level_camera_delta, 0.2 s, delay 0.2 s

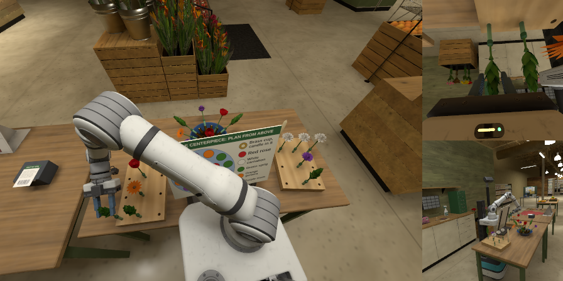R -398 654 138, 13 57 -81, 99 0 16, 38. Base. Head -14 54. Camera 830, 0 81 59, 100 0 0

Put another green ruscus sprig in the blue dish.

R499412508504510488497 B500500500
